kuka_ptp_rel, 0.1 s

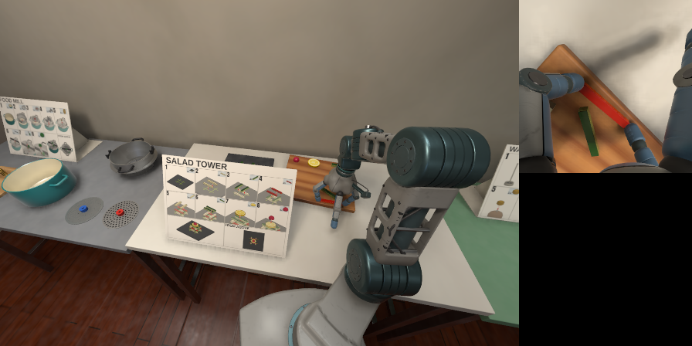R joints 53 -43 8 124 0 48 -80, 465 -186 37, 0 0 -100, 33 94 0, 81, tips 0 -49 157, 118 0 143, 0 51 157, -118 0 143. Torso joints 595. Base. Camera 20 154 670, 70 -8 -71, -12 -99 0

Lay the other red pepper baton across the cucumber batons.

PTP_REL {A1 -0.04, A2 0.01, A3 -0.76, A4 -0.29, A5 0.02, A6 1.02, A7 0.00}
GRIP(65.3)
SET_index({index_x -1.2, index_y 0.0, index_z 1.4})
SET_ring({ring_x 1.2, ring_y 0.0, ring_z 1.4})
